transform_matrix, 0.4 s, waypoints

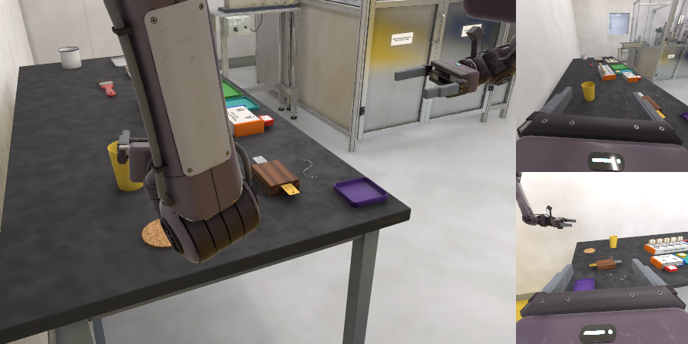R 411 -160 1050, 27 96 -10, 96 -26 4, 110. L 354 427 1076, 96 -26 -11, -27 -96 -12, 110. Camera -252 614 1344, 77 -43 -47, -50 -87 -2
right matrix: -0.013 0.964 0.267 0.411 0.105 -0.264 0.959 -0.160 0.994 0.040 -0.098 1.050; gripper: 0.110
left matrix: 0.072 -0.270 0.960 0.354 -0.146 -0.955 -0.257 0.427 0.987 -0.122 -0.108 1.076; gripper: 0.110

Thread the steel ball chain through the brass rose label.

right matrix: -0.028 0.992 0.127 0.429 0.103 -0.123 0.987 -0.099 0.994 0.040 -0.098 1.050
left matrix: 0.092 -0.130 0.987 0.289 -0.134 -0.984 -0.117 0.474 0.987 -0.122 -0.108 1.076
